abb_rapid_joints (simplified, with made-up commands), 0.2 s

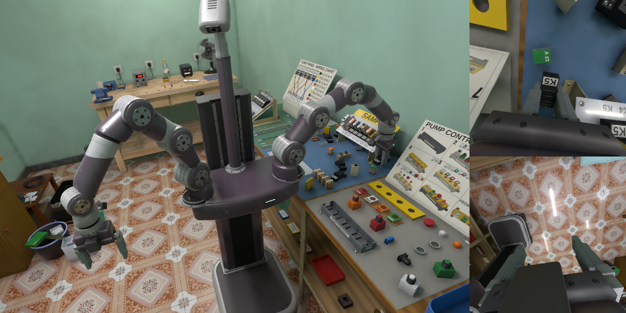R joints 60 14 14 108 0 45 -60, 241 -495 142, 0 0 -100, 0 -100 0, 94. L joints 94 42 13 77 -4 43 2, 14 690 55, -6 9 -99, -100 -5 5, 28. Torso joints 632. Base. Camera 885 -206 776, -84 19 -51, 27 96 -10
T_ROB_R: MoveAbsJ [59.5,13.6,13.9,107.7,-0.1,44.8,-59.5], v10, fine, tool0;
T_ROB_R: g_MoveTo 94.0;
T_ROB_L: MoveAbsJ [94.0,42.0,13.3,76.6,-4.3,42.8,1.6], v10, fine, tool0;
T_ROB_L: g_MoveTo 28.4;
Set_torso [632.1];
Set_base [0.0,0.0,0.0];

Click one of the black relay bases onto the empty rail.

T_ROB_R: MoveAbsJ [59.6,13.6,13.9,107.7,0.0,44.9,-59.6], v10, fine, tool0;
T_ROB_L: MoveAbsJ [95.9,32.3,14.9,85.3,-4.1,42.5,-0.4], v300, fine, tool0;
T_ROB_L: g_MoveTo 0.0;
